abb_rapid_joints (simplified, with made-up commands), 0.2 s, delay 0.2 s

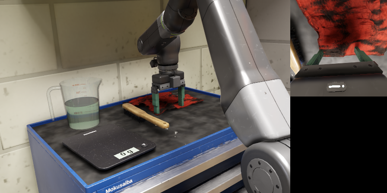R joints 5 44 69 0 67 -15, 630 -115 14, 0 0 -100, 16 -99 0, 104. Torso joints 458. Camera -206 386 343, 86 -42 -28, -45 -89 -6
MoveAbsJ [5.0,44.0,68.6,0.1,67.2,-14.5], v10, fine, tool0;
g_MoveTo 103.6;
Set_torso [458.1];

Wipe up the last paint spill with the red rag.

MoveAbsJ [5.1,44.2,68.5,0.3,67.2,-14.7], v10, fine, tool0;
